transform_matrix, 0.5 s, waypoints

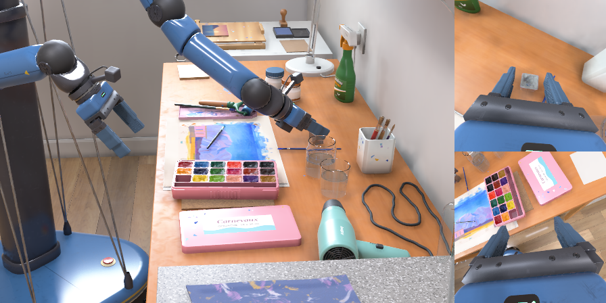R 514 -83 173, 49 39 -78, 52 -85 -10, 94. L 625 468 41, 34 74 -57, 91 -42 0, 60. Camera 1523 -909 778, -59 67 -44, 75 66 0
right matrix: 0.705 0.518 0.485 0.514 0.358 -0.850 0.387 -0.083 0.613 -0.099 -0.784 0.173; gripper: 0.094
left matrix: 0.236 0.909 0.345 0.625 0.521 -0.418 0.744 0.468 0.820 0.004 -0.572 0.041; gripper: 0.060

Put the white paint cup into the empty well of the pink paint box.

left matrix: 0.242 0.904 0.352 0.625 0.520 -0.427 0.740 0.468 0.819 0.004 -0.574 0.041; gripper: 0.029
